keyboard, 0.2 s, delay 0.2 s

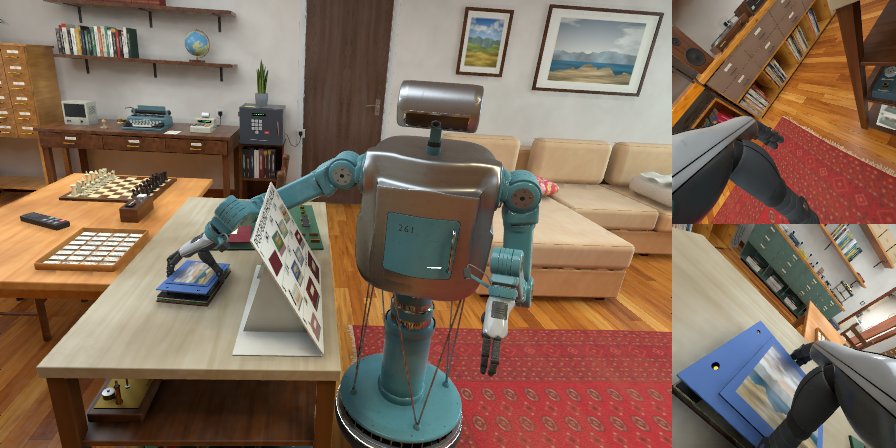R -345 563 1012, 0 100 8, -100 -1 7, 96, tips 16 -23 117, 21 118 117, 4 117 119. L 399 629 843, 4 99 16, 26 -17 95, 96, tips 15 12 123, 21 -106 124, 4 -106 125. Base. Camera 1388, 2 36 93, 100 -6 0

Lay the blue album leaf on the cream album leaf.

R> w2 thumb -1 0 0 middle 1 1 1
